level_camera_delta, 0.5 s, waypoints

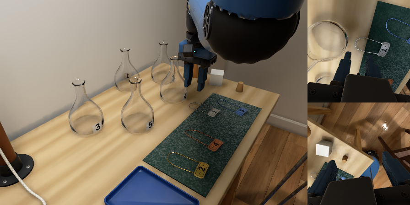R 358 218 768, 0 100 0, 99 0 13, 94. L 117 317 588, 0 100 0, 81 0 -59, 32. Camera 397, -1 54 84, 100 1 0

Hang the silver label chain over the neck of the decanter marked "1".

R500500500 L501561509504506504485
